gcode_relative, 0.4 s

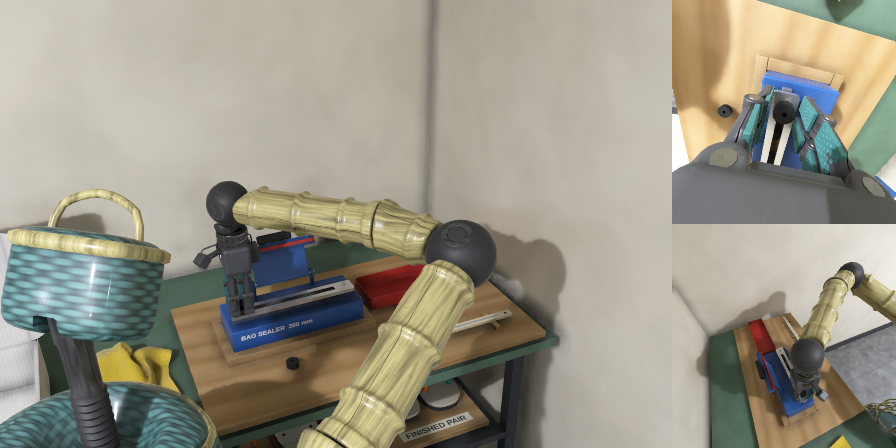R 624 91 956, 0 0 -100, 81 58 0, 36. Camera -472 -502 1777, 84 28 -47, 30 -95 -3

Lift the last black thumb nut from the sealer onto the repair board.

G91 G1 X0.4 Y0.7 Z-0.2 A-0.2 B0.5 C-46.5 S36.0
